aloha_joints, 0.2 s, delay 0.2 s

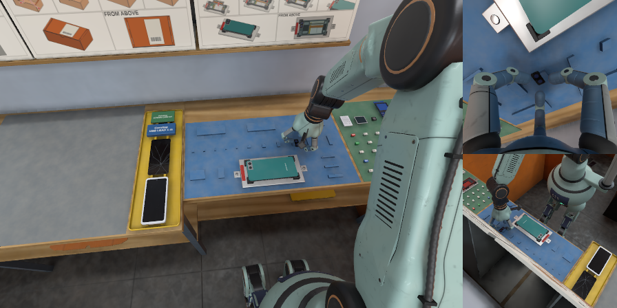R joints 11 30 108 11 29 -50, 469 -81 848, 9 5 -99, 86 50 10, 32, tips 0 -24 133, 20 12 132, -21 12 133. Torso joints 254. Base. Camera 42 203 1488, 53 -6 -85, -10 -99 0
[0.194, 0.525, 1.882, 0.189, 0.510, -0.873, 0.22, 0.000, -0.024, 0.133, 0.020, 0.012, 0.132, -0.021, 0.012, 0.133, 0.254, 0.000, 0.000, 0.000]

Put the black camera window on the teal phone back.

[0.183, 0.554, 1.873, 0.191, 0.490, -0.858, 0.23, 0.000, -0.024, 0.133, 0.021, 0.012, 0.132, -0.021, 0.012, 0.133, 0.254, 0.000, 0.000, 0.000]
